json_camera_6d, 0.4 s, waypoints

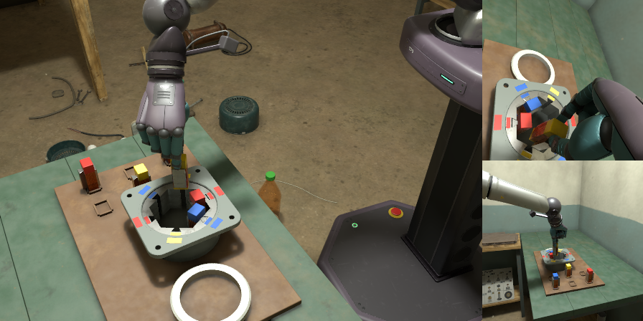R -109 -5 876, 0 76 65, -4 65 -76, 6, tips 15 32 124, 16 61 125, 6 45 62, -10 42 56, -22 42 51. Camera 736, 0 -75 -66
{"arm": {"position": [-0.109, -0.005, 0.876], "rotation": [0.999, 0.022, -0.028, -0.035, 0.653, -0.757], "gripper": 0.006, "thumb": [0.015, 0.032, 0.124], "index": [0.016, 0.061, 0.125], "middle": [0.006, 0.045, 0.062], "ring": [-0.010, 0.042, 0.056], "little": [-0.022, 0.042, 0.051]}}

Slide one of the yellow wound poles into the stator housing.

{"arm": {"position": [-0.110, 0.009, 0.888], "rotation": [0.998, 0.036, -0.042, -0.055, 0.649, -0.759], "gripper": 0.000, "thumb": [0.018, 0.049, 0.118], "index": [0.018, 0.046, 0.119], "middle": [0.006, 0.045, 0.062], "ring": [-0.010, 0.043, 0.056], "little": [-0.021, 0.041, 0.051]}}
